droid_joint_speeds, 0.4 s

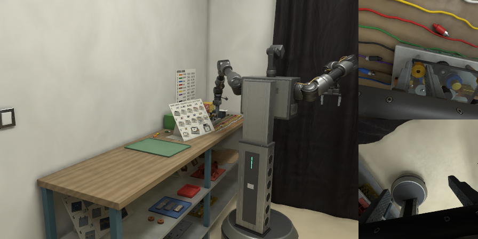R joints 123 28 -121 90 -76 29 148, 568 -273 256, 0 0 -100, 0 -100 0, 110. L joints -50 136 -25 83 -7 35 -128, 428 676 98, -1 0 -100, -97 -26 1, 24. Torso joints 759. Base. Camera -1937 -857 612, 75 63 -20, 65 -76 0

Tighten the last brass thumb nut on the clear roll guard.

[0.00, 0.01, 0.00, 0.01, 0.00, 0.00, 0.00, 0.00, 0.01, 0.00, 0.00, 0.01, 0.00, -0.01, 0.01, 0.68, 0.000, 0.000, 0.000, 0.000]
